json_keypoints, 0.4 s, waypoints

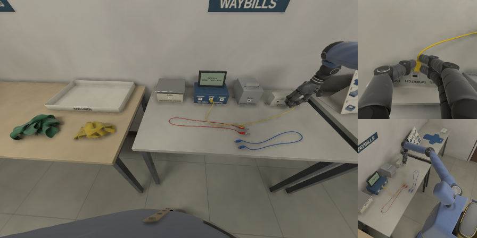R 963 -605 60, 1 11 -99, -25 96 10, 6, tips 0 -14 175, 15 12 177, -15 16 178. Base. Camera 136 10 638, 66 16 -73, 22 -97 -1
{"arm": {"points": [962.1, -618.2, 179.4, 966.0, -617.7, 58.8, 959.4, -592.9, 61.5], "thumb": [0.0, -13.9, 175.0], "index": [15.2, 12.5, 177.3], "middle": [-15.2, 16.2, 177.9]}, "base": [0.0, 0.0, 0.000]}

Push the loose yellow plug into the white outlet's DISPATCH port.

{"arm": {"points": [967.7, -617.9, 179.3, 970.8, -614.7, 59.0, 965.6, -595.5, 61.0], "thumb": [0.0, 10.9, 161.3], "index": [15.2, -7.8, 167.9], "middle": [-15.2, -6.7, 167.9]}}
